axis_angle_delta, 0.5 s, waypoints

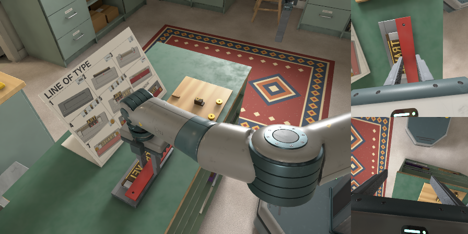R 425 -174 1095, 0 0 -100, 0 100 0, 128. L 696 431 912, 0 0 -100, -99 13 0, 37. Camera 450 789 1604, 27 -62 -74, -93 -37 -3

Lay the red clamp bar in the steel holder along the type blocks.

right position: 0.0 -0.1 0.0; rotation: 0.29 -0.88 0.37 0.1
left position: 0.0 0.0 -1.1; gripper: 0.0
